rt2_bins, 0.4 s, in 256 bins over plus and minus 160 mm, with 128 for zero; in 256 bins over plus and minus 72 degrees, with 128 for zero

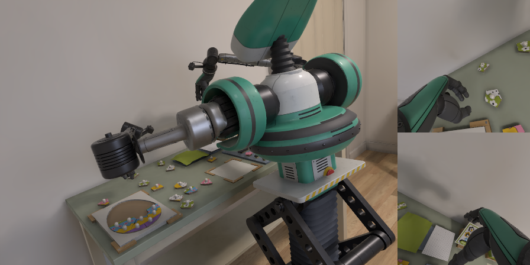R 603 -47 1122, 0 0 -100, 100 0 0, 96, tips 15 -12 123, 21 106 124, 4 106 125, -13 107 122, -28 104 102. L 510 410 922, -2 1 -100, -92 -40 1, 17, tips 15 -31 125, 24 -63 125, 6 -63 125, -10 -40 66, -21 -39 60. Base. Camera -553 618 1354, 85 -44 -28, -50 -85 -17

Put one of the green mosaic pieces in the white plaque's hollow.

0 128 128 128 128 128 128 0 128 128 128 128 128 128 128 128 128 128 128 128 128 128 128 208 101 127 127 128 73 208 128 128 128 128 128 128 128 128 128 128 128 128 128 128 128 128 128 128
